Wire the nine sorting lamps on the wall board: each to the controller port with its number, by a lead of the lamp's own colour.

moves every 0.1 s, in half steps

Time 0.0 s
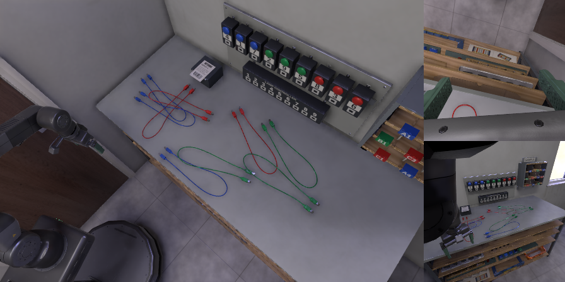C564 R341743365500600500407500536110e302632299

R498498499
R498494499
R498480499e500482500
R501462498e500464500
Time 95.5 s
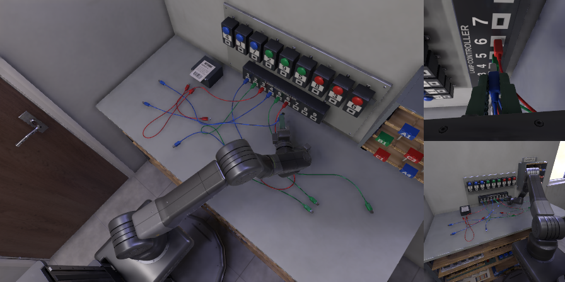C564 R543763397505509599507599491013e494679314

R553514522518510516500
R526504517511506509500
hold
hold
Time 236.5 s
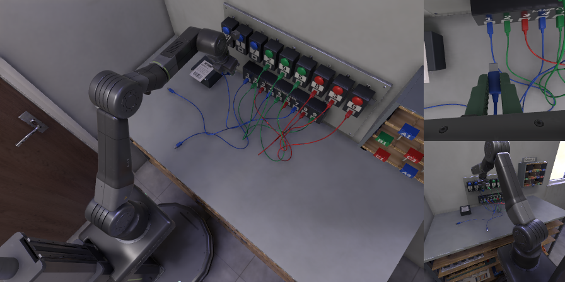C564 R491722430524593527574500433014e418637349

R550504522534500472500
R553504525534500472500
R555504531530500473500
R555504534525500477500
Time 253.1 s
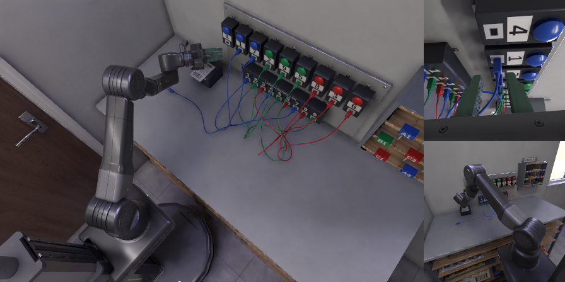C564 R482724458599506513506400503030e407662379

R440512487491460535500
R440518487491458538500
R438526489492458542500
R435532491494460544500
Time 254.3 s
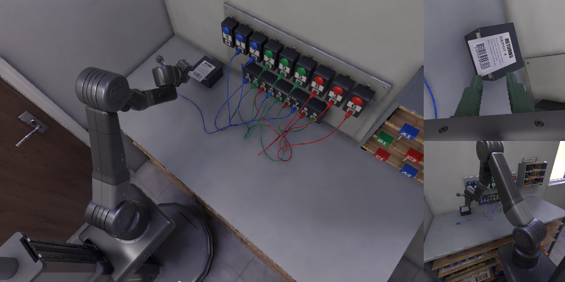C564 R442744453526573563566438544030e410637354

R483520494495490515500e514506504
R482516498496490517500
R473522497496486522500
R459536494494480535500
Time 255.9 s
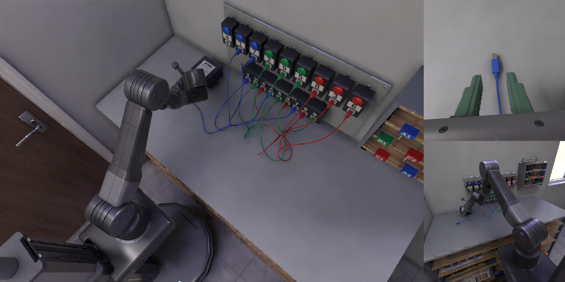C564 R420767453443571541559500581030e429661369

R450558537
R449564536
R466554522
R483542510503498500500
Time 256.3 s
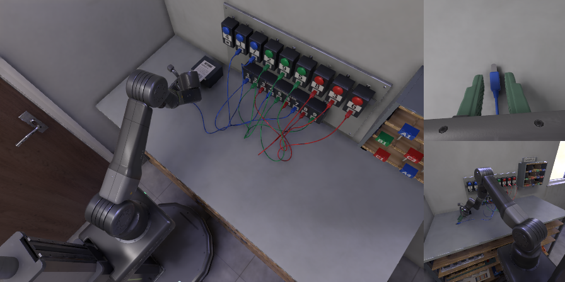C564 R411778459442571540558501582026e425671378

R490532504
R494522500500500500500
R499512499
R501504499
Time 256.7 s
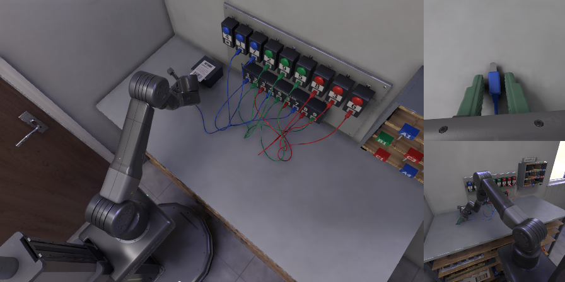C564 R409785461442571540557500582026e425675380

hold
hold
R500498497500500500474
hold
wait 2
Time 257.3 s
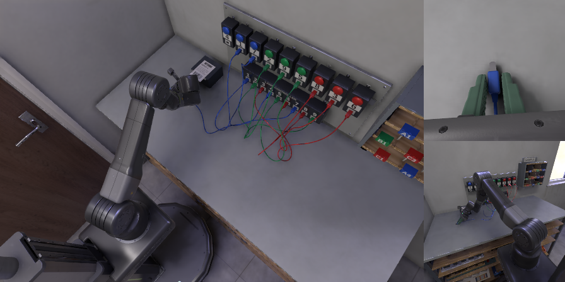C564 R409785461442571540557500582013e425675380

hold
hold
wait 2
R503466494
R508432490
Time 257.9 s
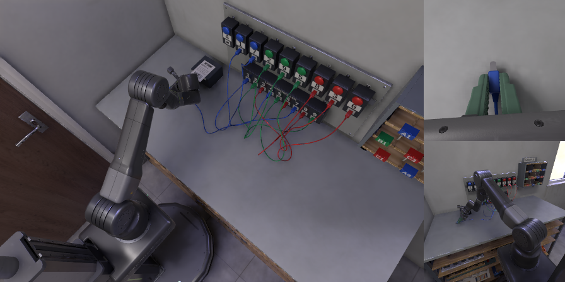C564 R410781461442571541557500582013e425673379

R516406482
R527400476502504496500
R541410468505516482500
R554428462509528468500
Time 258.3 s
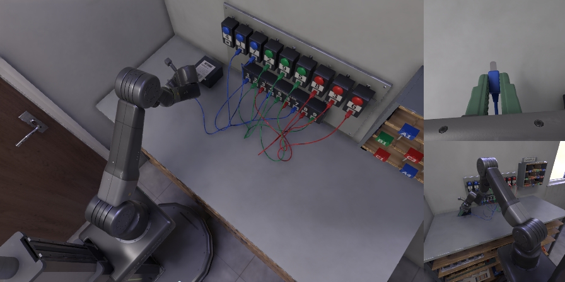C564 R417761455452574547564492577013e423657369

R562436455509534459500
R565438449509534457500
R566440445508534455500
R566440445508534455500
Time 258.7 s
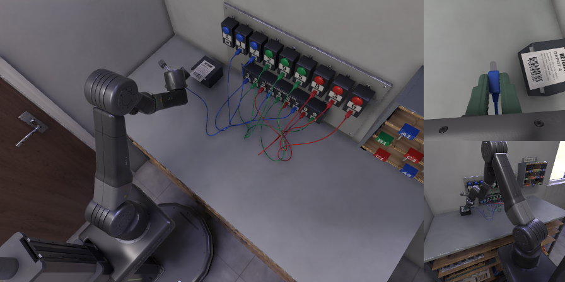C564 R431748444491580560574465557013e415638352

R567442452506532454500
R568444459505530452500
R568448471504530451500
R565452479504530451500
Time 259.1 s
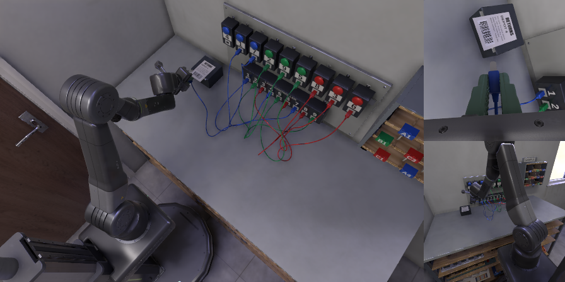C564 R446736436533573561568437539013e407629341

R563458495501528450500
R562464509501528450500
R562470527501530450500
R559474541501532450500
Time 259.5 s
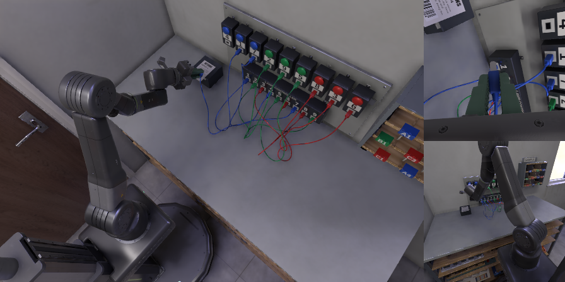C564 R458729438564557552551418527013e404631347

R555478555499532452500
R552482563504532453500
R549488566508534455500
R548490565509536457500
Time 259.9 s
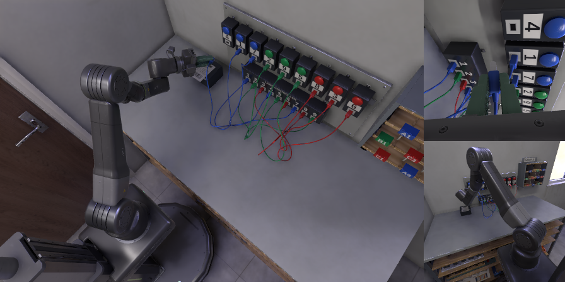C564 R472725453592525530522403514013e404647367

R542492559512536462500
R536492548514534468500
R528494534513528475500
R519496521511520482500
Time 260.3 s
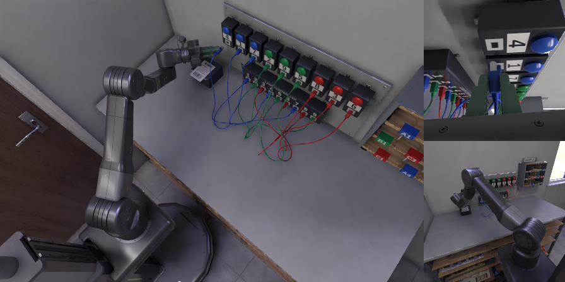C564 R479724463600503508503400502013e406669384

R510498508508510490500
R503498500
hold
hold
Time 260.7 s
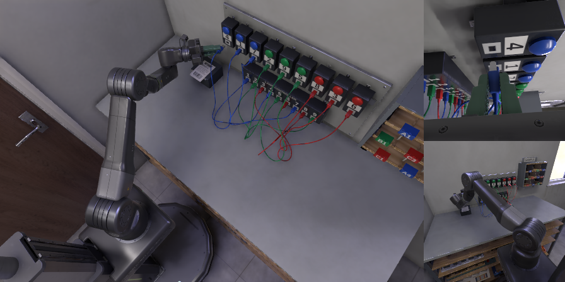C564 R480723464600500506500400500013e406673386

R511500509
R520498519
R519498518501500499500
R512498510
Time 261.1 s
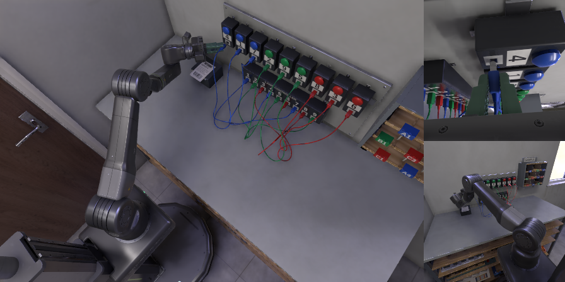C564 R483724468600500505500400499013e408677388

R511496509
R514496509
R515500513
R515500513
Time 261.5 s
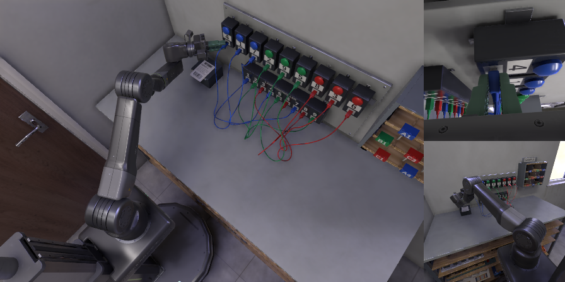C564 R486723470600500505500400499013e409681389

R514500512
R511500509
hold
R511500509500496500500
R508500506
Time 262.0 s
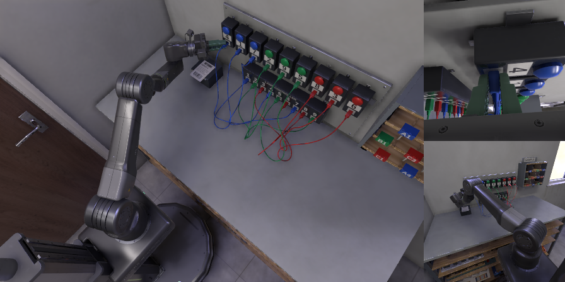C564 R486723470600500504500400500013e409683390

R504500502
R501500499
R499500496
hold
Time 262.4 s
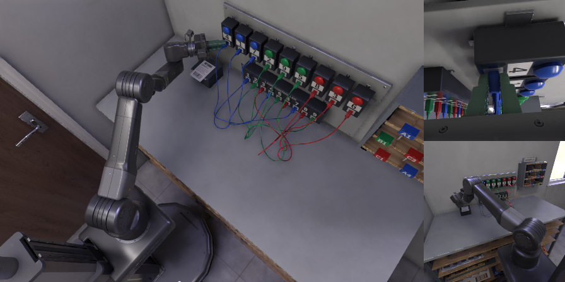C564 R486723470600499505499400500013e409681389

R499500496
hold
hold
R499500496501500501517
hold
